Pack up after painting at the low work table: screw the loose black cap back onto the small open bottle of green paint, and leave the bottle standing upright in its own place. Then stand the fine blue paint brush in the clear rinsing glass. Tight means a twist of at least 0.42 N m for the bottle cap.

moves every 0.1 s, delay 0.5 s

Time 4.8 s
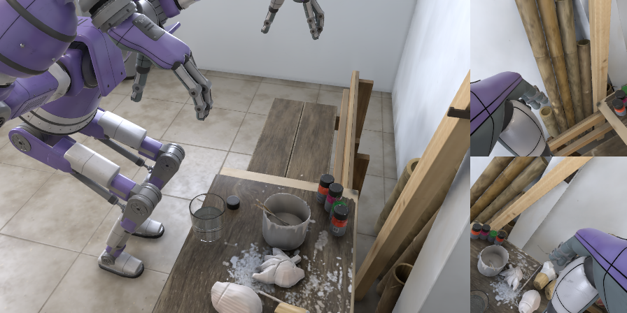C539 R476580389500600500596500473096t515488623i521606624m504606625r487607622e397580384 L534586476500600500404500527096t515512623i521394624m504394625r487393622e512566553

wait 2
Ri501500500r500489501
Ri502500500m501500500r500458494
Ri502500500m502500500r502437467
Rm502500500r503450448
Rr502478458
Rr501496479
Rr500499493
Rr500500495
R500500499r500501496
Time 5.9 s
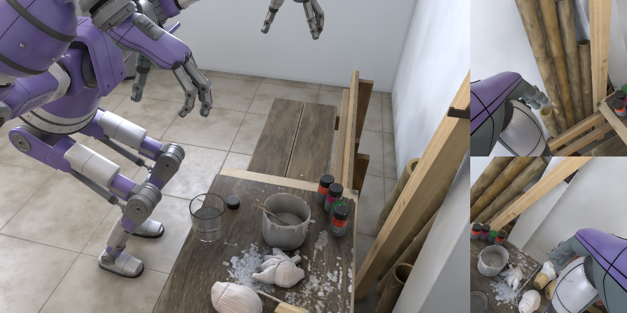C539 R476580389500600500596500473096t515488623i523605624m505606625r488562613e397580384 L534586476500600500404500527096t515512623i521394624m504394625r487393622e512566553

R500502496501501499500
R501506491503502499500
R502510485504503498500
R503514480506504497500
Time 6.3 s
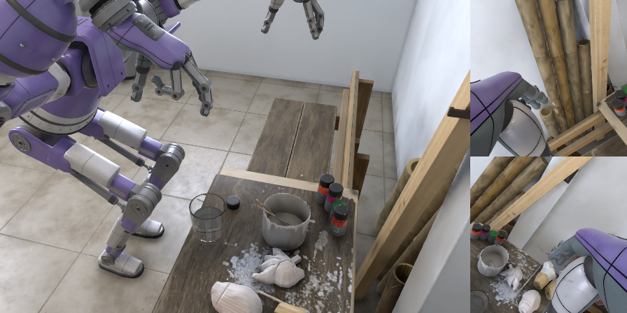C539 R476580389500600500596500473096t515488623i523606624m506606625r490539570e397580384 L534586476500600500404500527096t515512623i521394624m504394625r487393622e512566553

R505519476508506496500
R508525473509506496500
R511531472509506497500
R516537474510505497500e509532497 Le500500501
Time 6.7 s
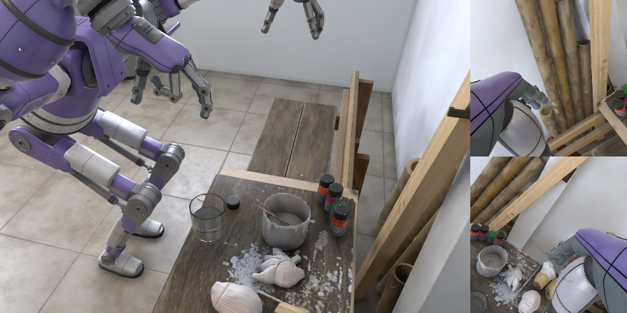C539 R476581387501600502596500471096t515488623i523606624m506606625r490540566e397582384 L534586476500600500404500527096t515512623i521394624m504394625r487393622e512566553

R523543477511504497500e516539498
R534550483511502497500e527541498
R542554491510501499500e531540501
R546552501508499500500e536535503
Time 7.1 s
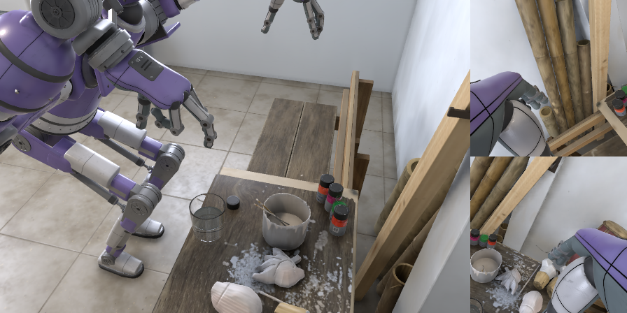C539 R478589378507599513593498464096t515488623i523606624m506606625r490540566e398592382 L534586476500600500404500527096t515512623i521394624m504394625r487393622e512566553

R552548511506496500500
R559546521503494501500
R562540531500493501500e549518511
R562533538498492501500e548510513
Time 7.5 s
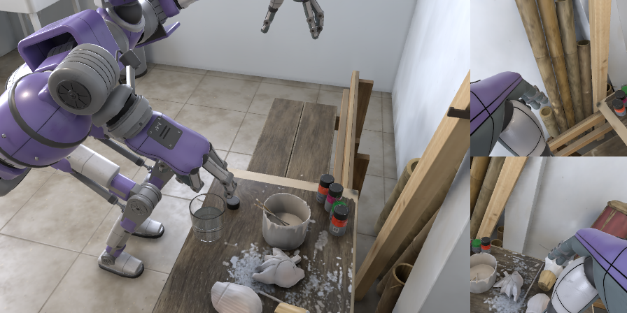C539 R487606369512595528591501459096t515488623i523606624m506606625r490540566e404606382 L534586476500600500404500527096t515512623i521394624m504394625r487393622e512566553

R561525543495490501500e549504515
R558518546492490501500e549498517
R553512547490490500500e546493518
R547505545488490499500e540489518
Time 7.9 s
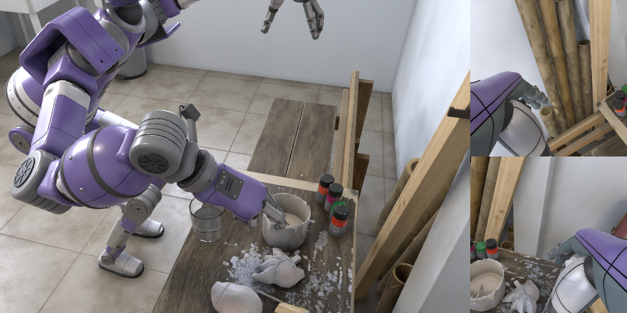C539 R506624371510592537593505463096t515488623i523606624m506606625r490540566e422619384 L534586476500600500404500527096t515512623i521394624m504394625r487393622e512566553

R541501541487490499500e538487519
R535498536487491499500e533486519
R529496531488493498500e527486516
R523494525489494498500e521487514
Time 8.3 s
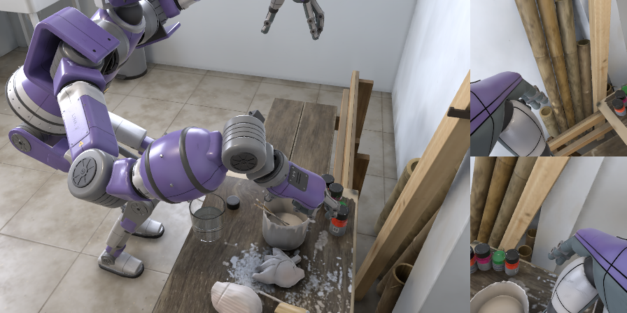C539 R535638390502595532597506477096t515488623i523606624m506606625r490540566e443621390 L535586476500600500404500527096t515512623i521394624m504394625r487393622e512566553

R517495518492495499500e517490512
R512495513494497499500e511492508
R507498508496498499500e505495504
hold
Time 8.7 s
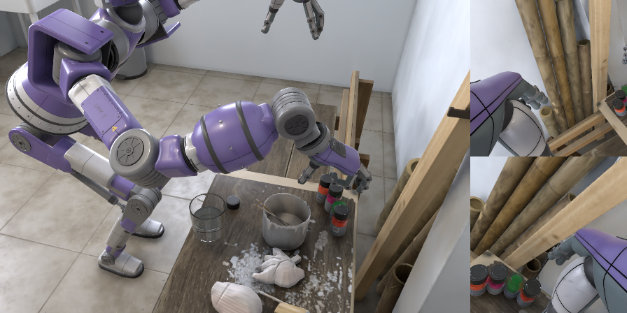C539 R553639406498599514600503491096t515488623i523606624m506606625r490540566e460615398 L535586476500600500404500527096t515512623i521394624m504394625r487393622e512566553

R500499500
hold
hold
R501510500t500503501i500494501m500497500
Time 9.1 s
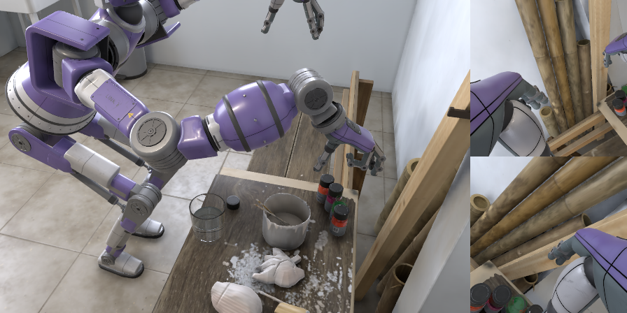C539 R561636414499600501600501498096t515488623i523606624m506606625r490540566e467610403 L534586476500600500404500527096t515512623i521394624m504394625r487393622e512566553

R501521499t500505501i500492501m500495500
R501529499i501493501m500495500
R501530499t500505501i501495500m500495500
R501530500t500506500i500495500m500495500
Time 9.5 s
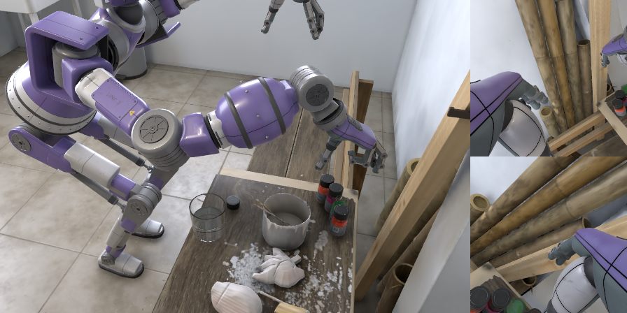C539 R562636415500600500600500499096t515488623i523606624m506606625r490540566e468610403 L534586476500600500404500527096t515512623i521394624m504394625r487393622e512566553

R501529500i500496500m500495500
R500528499t500504500i500495500m500495500
R500525500t500505500i500495500m500495500
R500520500t500505500i500496500m500495500
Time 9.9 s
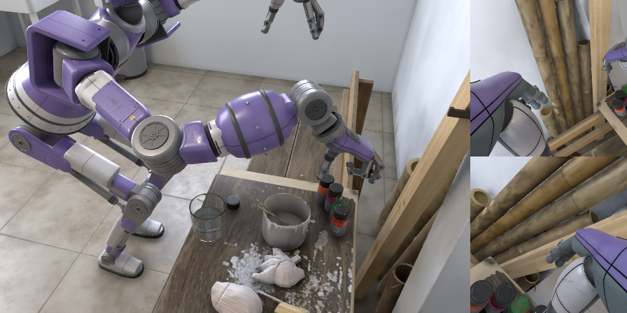C539 R562643414500600500600500499092t515492624i523598625m506602625r490540566e467613403 L534586476500600500404500527096t515512623i521394624m504394625r487393622e512566553

R500515500t500505500i500495500m500495500
R500508500t500505500i500495500m500495500
Rt500505500i500495500m500495500
Rt500505500i500495500m500495500
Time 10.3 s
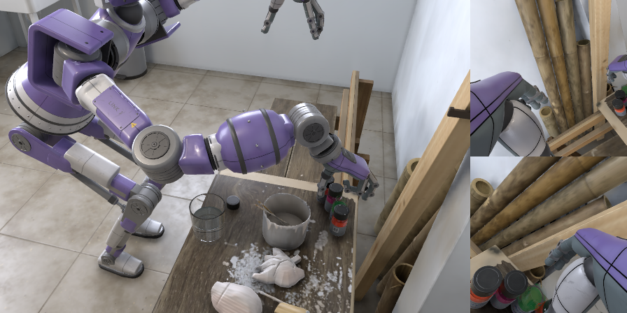C539 R563656414500600500600500498080t515498624i524592626m506596625r490540566e466619404 L534586476500600500404500527096t515512623i521394624m504394625r487393622e512566553

Rt500504500i500495500m500495500
Rt500504500i500495500m500495500
Rt500504500i500495500m500495500 Lm500510500r500507500
Rt500504500i500495500m500495500 Li501507502m500518501r500517503
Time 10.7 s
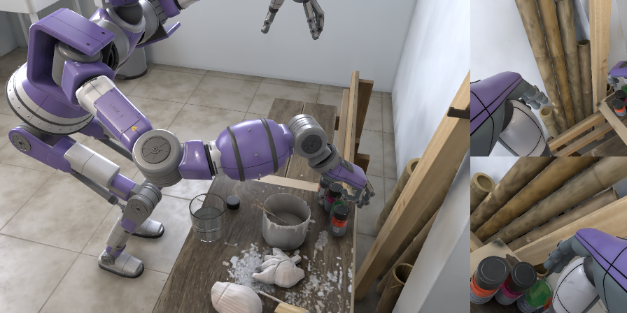C539 R563662414500600500600500499066t515505624i524585625m506589625r490540566e465622405 L534586476500600500404500527096t515512623i521394624m504394625r487393622e512566553

Rt500504500i500495500m500495500 Li501518504m499517501r498518503
Rt500504500i500495500m500495500 Li503518504m499517499r496518501
Rt500504500i500495500m500495500 Li503518502m500517497r498518500
Rt500504500i500495500m500495500 Li501518501m501517497r500517498
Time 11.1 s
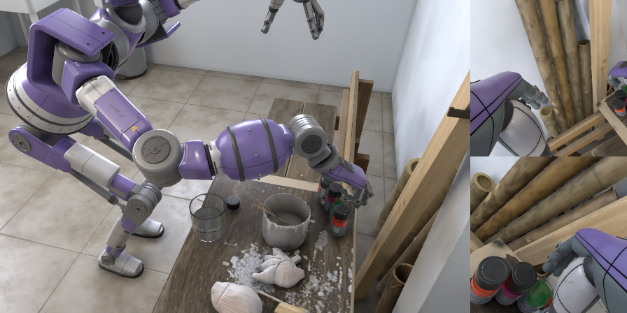C539 R563662414500600500600500499055t515510624i524579625m506582625r490540566e465622405 L534586476500600500404500527096t515512623i521394624m504394625r487393622e512566553

Rt500504500i500495500m500495500 Li499518499m501516495r502517497
Rt500505500i500494500m501495500 Li498518498m501515494r502516496
Rt500505500i500494500m501495500 Li498517497m500515493r502516495
Rt500505500i500494500m500495500 Li498517495m500514492r502515494
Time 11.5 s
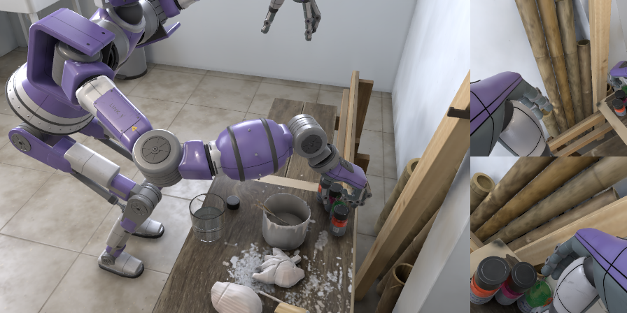C539 R563662414500600500600500498045t515515624i524573626m506577625r490540566e465622405 L534586476500600500404500527086t515512623i523410628m503414626r485413624e512566553

Rt500505500i500494500m500495500 Li498516494m501513491r502515493
Rt500505500i500494500m500495500 Li499512495m501512491r502514492
Rt500502500i500499500m500495500 Li499509495m500511490r502513491
Rt499500500m500495500 Li500506496m500510489r502511490
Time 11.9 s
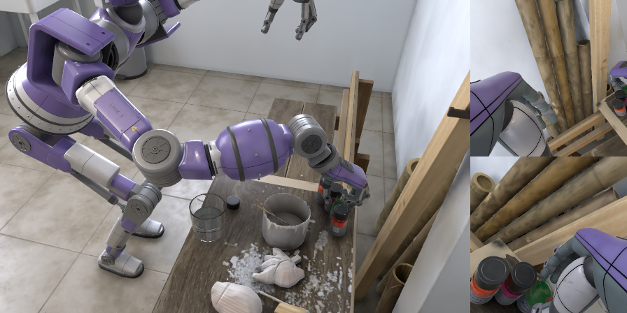C539 R563662414500600500600500498032t515520624i524566626m506570625r490540566e465622405 L534586476500600500404500527061t515512623i523435627m504438619r486438620e512566553

Rm500495500 Li500504496m501509489r501508492
Rt500506499i499495499m500499499 Li500503496m501507490r501505493
Rt501513497i499493498m500498498r500500498 Li499503496m500504493r500502494
Rr500500497 Li499503496r500501495
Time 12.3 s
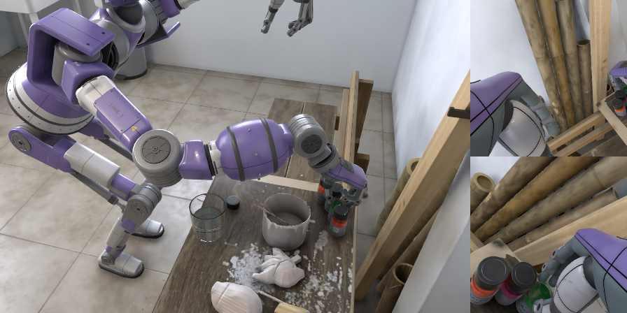C539 R563662414500600500600500498023t515524625i524561626m507564625r490540566e465622405 L534586476500600500404500527043t515512623i521454621m505455608r489457611e512566553

Rt502512497i499493498m499496498r500500497 Li499503495r500501495
Rm499495498r500500497 Li499503495m500500499r500501495
Rt502512498r500500497 Li500503495r500500496
R500497500i498492497r500500497 L499502499498500501500i500503495
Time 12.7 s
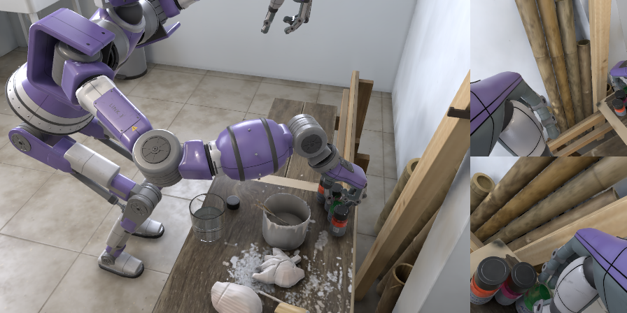C539 R563662414500600500600500498021t515524625i524560626m507561626r490540566e465622405 L534586476500600500404500527034t515512623i520460615m506466594r491467601e512566553

R500490500t502512497r500501497 L497508497493501503500i500503495r500500499
R500480500t502513497r500501497 L495515494488502505500i500502495
R500471500r500501497 L494521492483502507500i500502495
R500464500m500495498r500501498e504482497 L492525490479503509500i500501495
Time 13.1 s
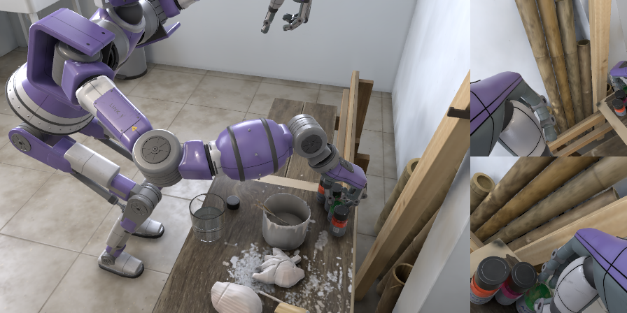C539 R563662414500600500600500498020t515526624i524560626m506562625r490540562e465622405 L534586476500600500404500527032t515512623i519464610m505467592r491468594e512566553

R499461501t502515496i499491497e504480497 L491530489476504510500i500501495
R497460503t502516496i498490497m500494498r500501499e503481497 L490533487473504511500i500501495
R491462508e500486496 L489535486472504512500i500501495
R485466513e496488493 L489536486472504512500
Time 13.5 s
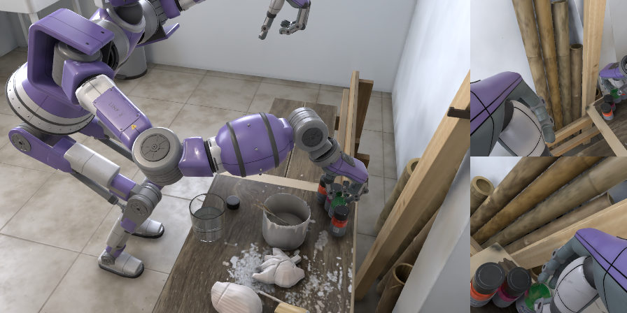C539 R563657414500600500600500498020t515526624i524560626m506561625r490541558e465621404 L533590474495599487404499529031t515512623i519467602m505466591r491468592e513570556

R480468516t502515496 L488537485471504512500i500500498
R477472519 L488538484471504512500
R476475521 L489537484471504512500e483556515
R474479522 L488537484471504512500
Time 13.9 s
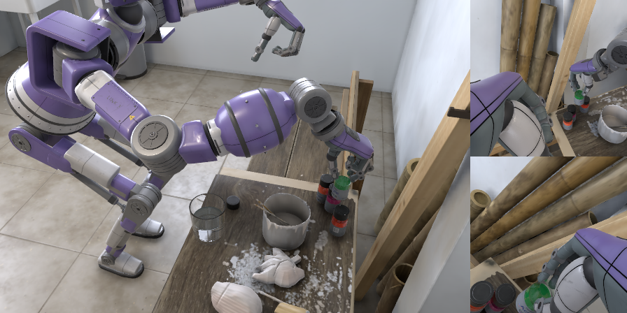C539 R562640415500600500600500498019t515526624i524560626m506561625r490543556e467613403 L528603467479586454407496535030t515512623i519469596m505466591r491468592e516587567

R472486523 L489534485473504511500
R469492525 L489534484475503510500
R468496526 L489535483477503510500
R468499526 L488535483481503508500
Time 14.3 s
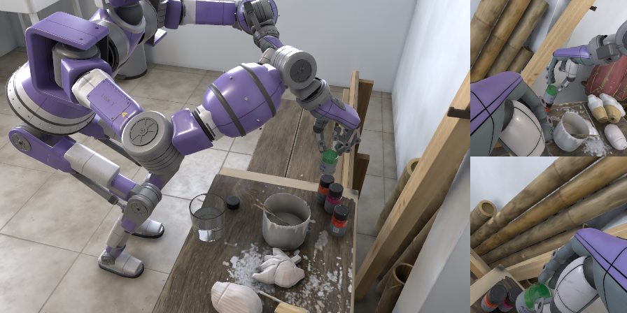C539 R553627423500600500600500498019t515526624i524560626m506561625r490543556e464609400 L522617460462556426410495543030t515512623i519469593m505466591r491468592e513612576

R469500525e493500495 L489532482488501505500
R468499526e495498496 L489531481493500503500
R468498526 L490526483
R469502526 L492523486
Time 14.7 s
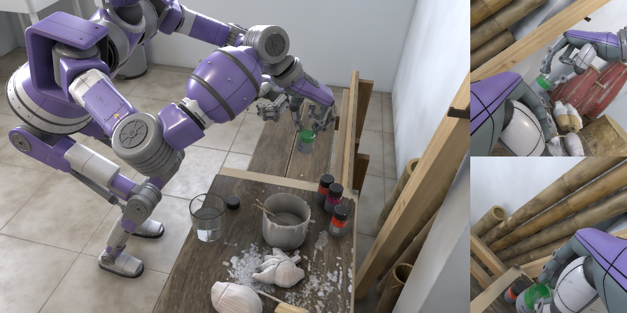C539 R541622433501600499600499498019t515526624i524560626m506561625r490543556e461608397 L517631452451518415413498549030t515512623i519469593m505466591r491468592e505634578

R472510523 L493519488
R478519518 L495514491
R487528510 L498507495
R495532504
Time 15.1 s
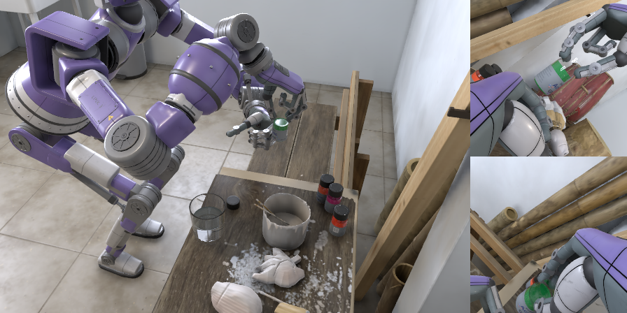C539 R527621444501600500600499498019t515526624i524560626m506561625r490543556e458608395 L512643445449500414414500551030t515512623i519469593m505466591r491468592e501643572

R500529501
R502524501 L500500500
R502518501
R502513501
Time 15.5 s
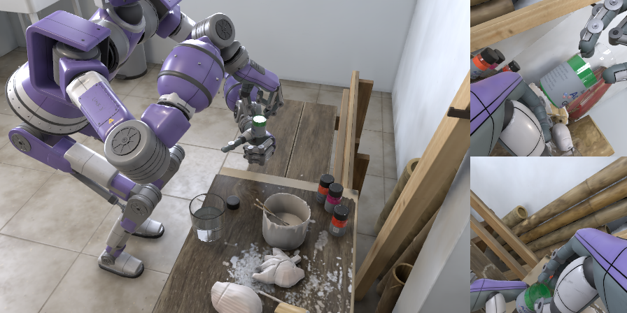C539 R517627453500600500600500499019t515526624i524560626m506561625r490543556e457610395 L509651440449500414414500551030t515512623i519469593m505466591r491468592e499648567

hold
R500502500
R500500500
hold
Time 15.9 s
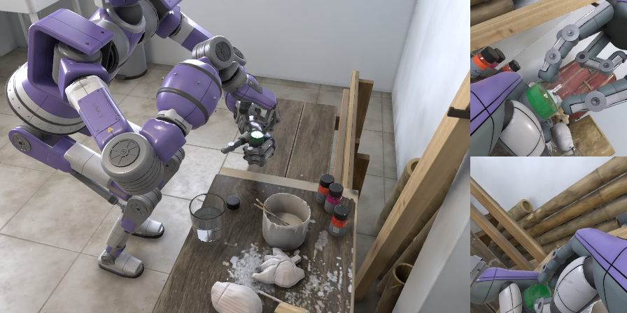C539 R516638454500600500600500498019t515526624i524560626m506561625r490543556e454617394 L509651440449500414414500551030t515512623i519469593m505466591r491468592e498648566

Li500501494m500502491r501504491
Lm500505488r501506488
Li500501494m500504489r501506488
Li500500495m500501492r500503490
Li500500495m500499495r500501492
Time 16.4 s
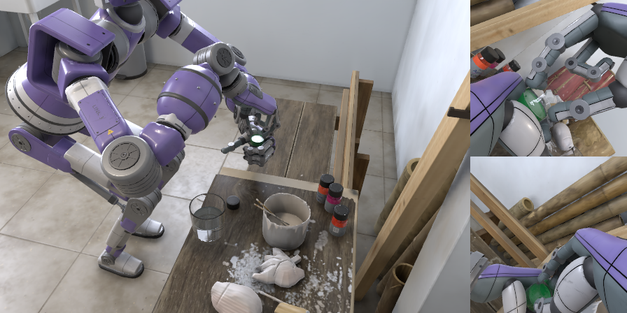C539 R517641454500600500600500499019t515526624i524560626m506561625r490543556e453619394 L509651440449500414414500551030t515512623i519469593m505466591r491468592e498648566

Li500499495m500498495r500499494
Li500499495m500498495r500498495
Li500498496m500497496r500498496
Li500498496m500497496r500497496
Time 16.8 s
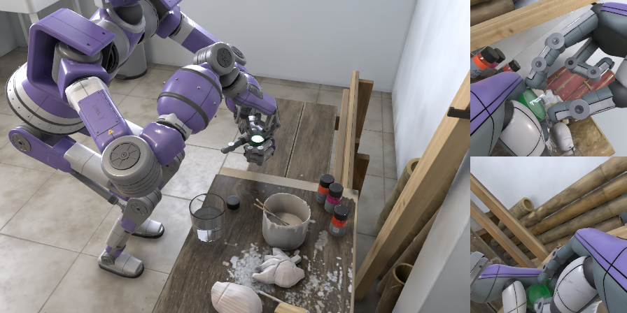C539 R517641454500600500600500498019t515526624i524560626m506561625r490543556e453619394 L509651440449500414414500551027t515512623i519470587m505470582r492473582e498648566

Li500498496m500497496r500497496
Li500498495m500498495
Li500498495r499498495
Li500499495
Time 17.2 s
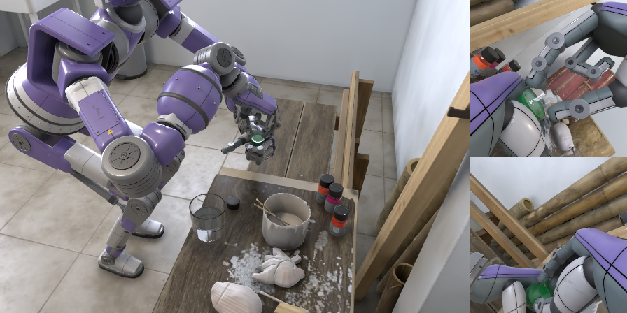C539 R517641454500600500600500498019t515526624i524560626m506561625r490543556e453619394 L509651440449500414414500551028t515512623i519469580m505469575r492474572e498648566

Rt501510498i499493498m500496499 Li501499495
Rt500502500i500498500m500499500
Rt500499500i500501500m500501500
Rt500499500i500501500m500501500
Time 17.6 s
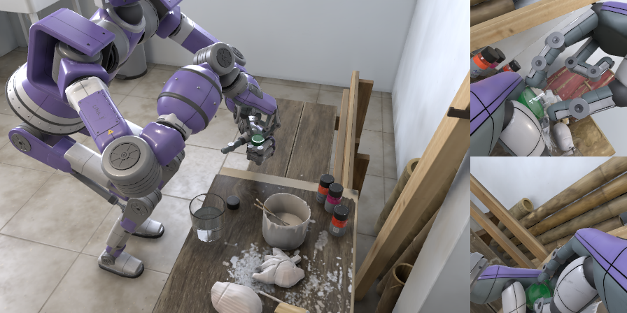C539 R517641454500600500600500498020t515526624i524560626m506561625r490543556e453619394 L509651440449500414414500551030t515512623i519467576m505468574r492472570e498649566

Rt500498499i499502499m500502499
Rt500497500i499502500m500503500
Rt500494500i500509499m500509500r500499502
Ri500512499r500499505
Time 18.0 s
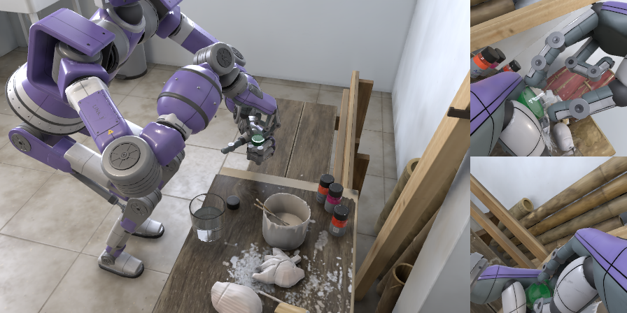C539 R517641454500600500600500498021t515525625i524561627m506562626r490543556e453619394 L509651440449500414414500551030t515512623i520467575m505468574r491472569e498649566

Rt500499500i500508499r500499505
Ri500502500r500499506
R500496500t500502500r500499505
R500486500r500499504e504490499
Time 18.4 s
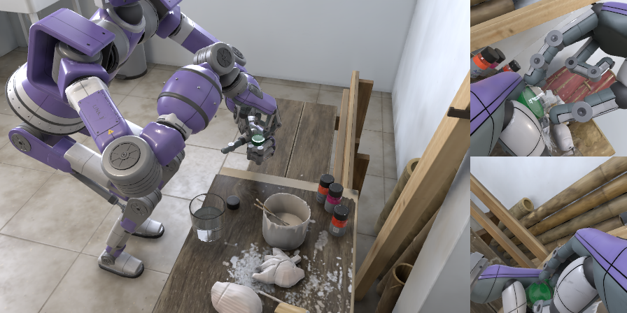C539 R517641454500600500600500499027t515522624i523564626m506565625r490543556e453619394 L509651440449500414414500551030t515512623i520467574m505468574r491472569e498649566

R499475498e505484498
R495466492500499500500
R490468483500497500500r500500501
R482483469500494500500
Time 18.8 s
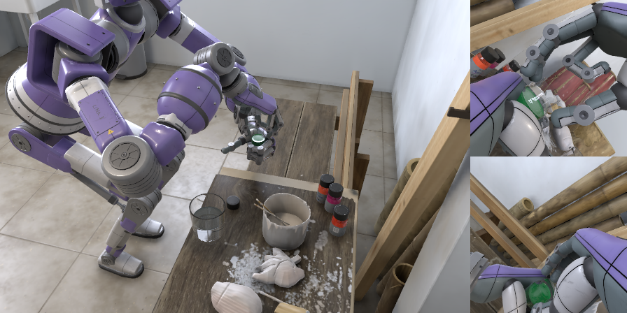C539 R517641454500600500600500499037t515520624i524573625m506572625r490541563e453619394 L509651440449500414414500551030t515512623i520467574m505468574r491472569e498648566

R476500459500492500500
R474514458500492500500
R478524464500493500500
R485532475500495501500
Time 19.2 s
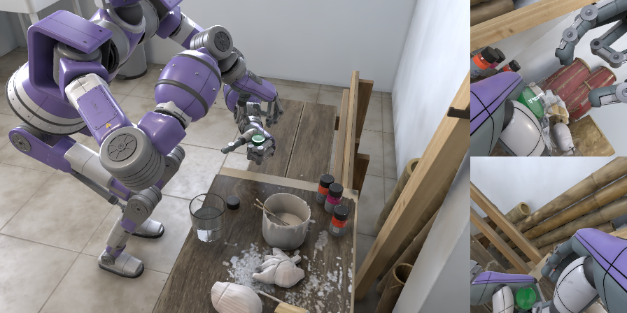C539 R515630452500600500600500500036t515521624i524572625m506572625r490540565e455613393 L509651440449500414414500551030t515512623i520467574m505468574r491472569e498649566

R490536483500497501500
R494535489500498500500
R495532492
R496526494500499500500
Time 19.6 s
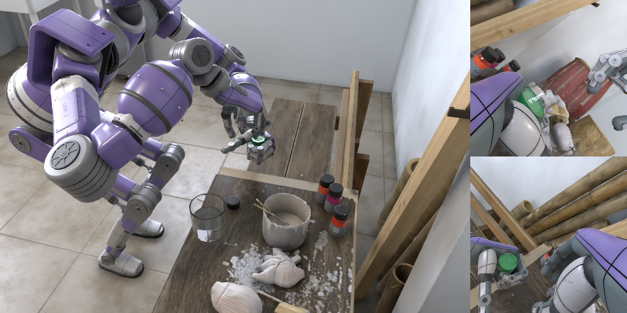C539 R506631436501600500599499510036t515521624i524572625m506572625r490540566e435611384 L509651440449500414414500551030t515512623i520467574m505468574r491472569e498649566

R497519496
R499510498
R500503500
hold
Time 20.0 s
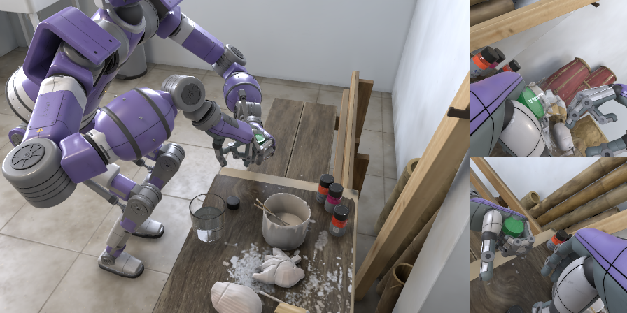C539 R501646429500600500599500515036t515521624i524572625m506572625r490540566e418611382 L509651440449500414414500551030t515512623i520467574m505468574r491472569e498649566

hold
R500508500t500497500i500504500m500504500
R500517500t500495500i500505500m500505500
R500525500e498503501
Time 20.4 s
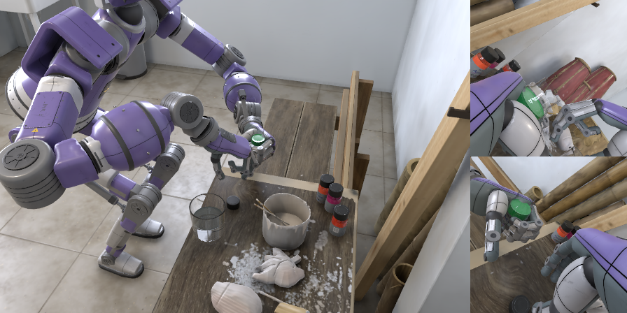C539 R500652427500600500599500516036t515521624i524572625m506572625r490540566e414611382 L509651440449500414414500551030t515512623i520467574m505468574r491472569e498649566

R500529500
R500529500
R499527500
R500523500
R500519500
